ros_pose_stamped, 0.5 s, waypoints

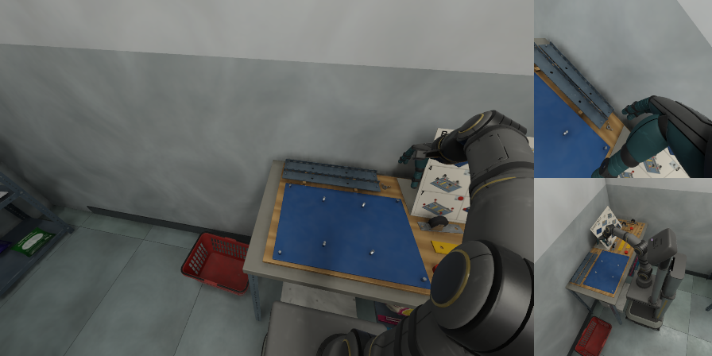R 491 -128 1116, 0 0 -100, 100 0 0, 81, tips 13 -10 103, 20 89 104, 5 90 105. Base. Head 11 45. Camera 20 175 1496, 69 14 -71, 19 -98 0
pose: {position: {x: 0.4914, y: -0.1277, z: 1.1160}, orientation: {x: 0.707, y: 0.707, z: 0.000, w: 0.001}}
gripper: {position: 0.0806}
thumb: {thumb_x: 0.0126, thumb_y: -0.0103, thumb_z: 0.1033}
index: {index_x: 0.0199, index_y: 0.0889, index_z: 0.1043}
middle: {middle_x: 0.0053, middle_y: 0.0896, middle_z: 0.1053}
base: {forward: 0.0000, left: 0.0000, turn_left: 0.000}
head: {pan: 0.195, tilt: 0.785}

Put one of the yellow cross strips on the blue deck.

pose: {position: {x: 0.4872, y: -0.1512, z: 1.1010}, orientation: {x: 0.707, y: 0.707, z: 0.000, w: 0.000}}
gripper: {position: 0.0714}
thumb: {thumb_x: 0.0126, thumb_y: -0.0013, thumb_z: 0.1043}
index: {index_x: 0.0199, index_y: 0.0769, index_z: 0.1053}
middle: {middle_x: 0.0053, middle_y: 0.0806, middle_z: 0.1053}
base: {forward: -0.0002, left: -0.0003, turn_left: 0.000}
